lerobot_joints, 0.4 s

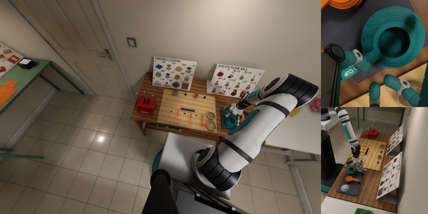R joints 26 57 91 -6 29 -119, 568 -267 85, 1 -6 -100, -14 99 -6, 29, tips 0 -22 133, 113 -37 129, 13 18 133, -13 18 133, -113 -37 129. Torso joints 886. Base. Camera 5 205 963, 45 15 -88, 31 -95 0
{"j1.pos": 26.5, "j2.pos": 57.3, "j3.pos": 91.2, "j4.pos": -5.9, "j5.pos": 29.4, "j6.pos": -119.3, "grip.pos": 18, "thumb_x.pos": 0.0, "thumb_y.pos": -22.4, "thumb_z.pos": 132.6, "index_x.pos": 112.5, "index_y.pos": -36.7, "index_z.pos": 129.3, "middle_x.pos": 13.1, "middle_y.pos": 18.2, "middle_z.pos": 132.8, "ring_x.pos": -12.8, "ring_y.pos": 17.9, "ring_z.pos": 132.7, "little_x.pos": -112.6, "little_y.pos": -36.9, "little_z.pos": 129.3, "t1.pos": 886.1, "forward.pos": 0.0, "left.pos": 0.0, "turn_left.pos": 0.0}

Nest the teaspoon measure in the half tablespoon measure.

{"j1.pos": 18.3, "j2.pos": 52.7, "j3.pos": 103.2, "j4.pos": -5.9, "j5.pos": 23.1, "j6.pos": -110.7, "grip.pos": 18, "thumb_x.pos": 0.0, "thumb_y.pos": -22.5, "thumb_z.pos": 132.6, "index_x.pos": 112.6, "index_y.pos": -36.8, "index_z.pos": 129.2, "middle_x.pos": 13.4, "middle_y.pos": 18.4, "middle_z.pos": 132.9, "ring_x.pos": -12.9, "ring_y.pos": 18.2, "ring_z.pos": 132.9, "little_x.pos": -112.1, "little_y.pos": -36.4, "little_z.pos": 129.1, "t1.pos": 886.1, "forward.pos": 0.0, "left.pos": -0.1, "turn_left.pos": 0.0}
